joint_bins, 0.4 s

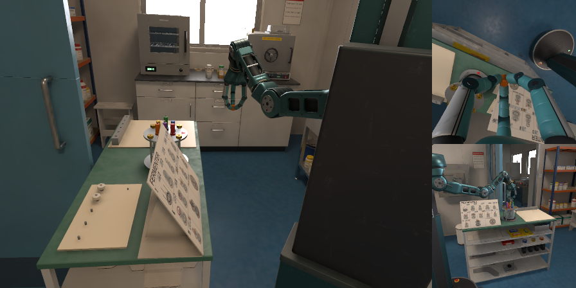R joints -60 67 60 -18 -91 -158, 420 519 319, 0 0 -100, -85 -53 0, 9, tips 0 -13 152, 12 7 152, -10 6 152. Torso joints 686. Base. Camera -572 54 655, 80 43 -43, 50 -87 5

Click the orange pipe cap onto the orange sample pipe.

128 128 129 128 128 128 37 128 128 128 128 128 128 128 128 128 128 225 140 178
